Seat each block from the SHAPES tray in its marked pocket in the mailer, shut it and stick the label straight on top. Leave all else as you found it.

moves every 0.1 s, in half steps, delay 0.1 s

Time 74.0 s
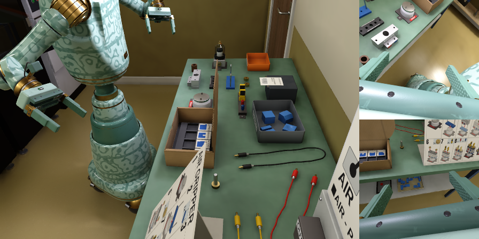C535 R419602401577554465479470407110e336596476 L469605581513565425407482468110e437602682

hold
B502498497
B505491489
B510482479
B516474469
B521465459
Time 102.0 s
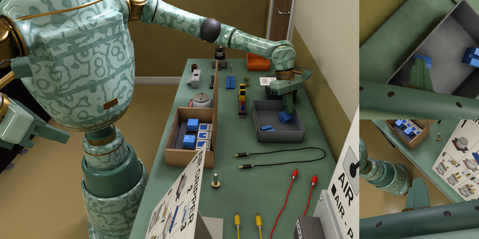C535 R437579353541579546575500433000e356570352 L590650464515594468410500457000e521586519

L500500500
L498498501
hold
hold
hold
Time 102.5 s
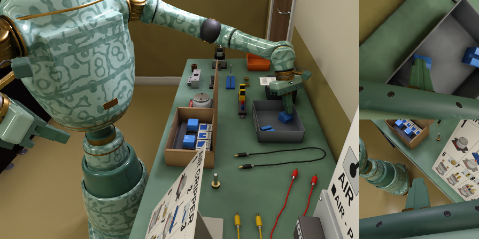C535 R437579353541579546575500433000e356570352 L590650464515594468410500457000e521586519

L500500500
hold
L496500501
L492500500
L488502502
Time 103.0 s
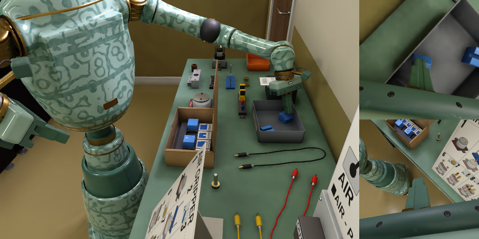C535 R437579353541579546575500433000e356570352 L590650464515594468410500457000e521586519

L482502501
L480502504
L480500504
L486498502
L494492502
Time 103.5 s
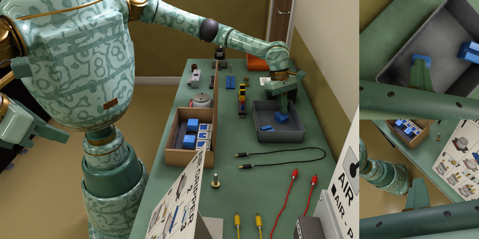C535 R437579353541579546575500433000e356570352 L586650465515594469410501457000e520587525

L496482499
L496470499500500500540
L494470502500500500540
L492480502500500500540
L494492500498500501532
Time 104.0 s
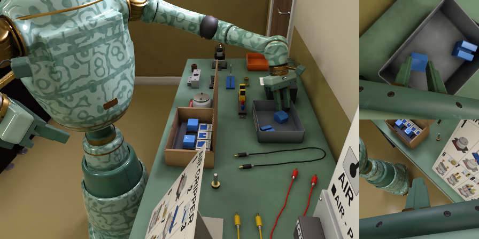C535 R437579353541579546575500433000e356570352 L584645465515594469410500457039e521586528

hold
L499498502500500500500
hold
hold
L500500500
hold
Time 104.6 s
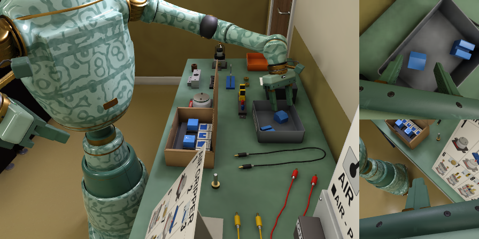C535 R437579353541579546575500433000e356570352 L584644465515594468410500457060e521585529

hold
L500502500500500500494
L502514499
L502530499500498500500
L502536499
